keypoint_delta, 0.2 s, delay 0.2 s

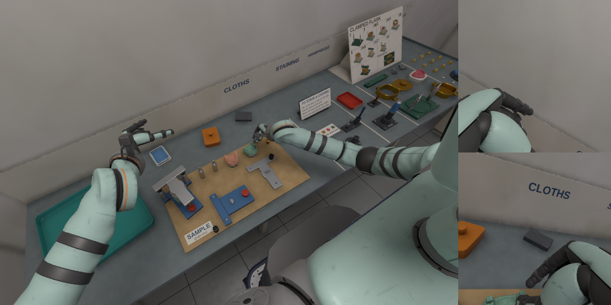R 54 722 596, -47 88 1, 1 0 100, 5, tips 13 27 104, 13 52 105, 6 37 62. L -210 372 362, 55 28 79, 83 -13 -54, 60, tips 13 11 103, 13 -88 104, 5 -36 62. Base. Camera 827, -6 80 59, 100 8 0

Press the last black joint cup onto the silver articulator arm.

R500500500500500504500500495t500500500i500500500m500500500 L531625512532534411563537457t500500500i501499500m500500500 B500500500
